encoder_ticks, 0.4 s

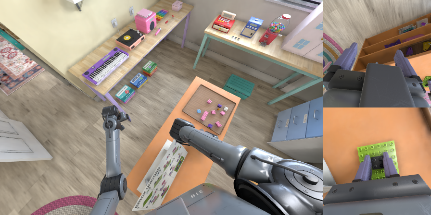R joints 50 -20 137 98 23 -75 11, 236 -332 805, 48 14 -86, 28 -96 0, 31. L joints 18 -3 -11 79 3 -97 9, 529 154 960, 0 0 -100, 0 -100 0, 94. Torso joints 702. Base. Camera 215 -23 1731, 37 -16 -91, -39 -92 0
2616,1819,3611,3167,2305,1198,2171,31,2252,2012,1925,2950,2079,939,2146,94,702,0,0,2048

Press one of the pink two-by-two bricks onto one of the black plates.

2616,1814,3603,3173,2311,1195,2174,45,2252,2012,1925,2950,2079,939,2146,94,702,0,0,2048
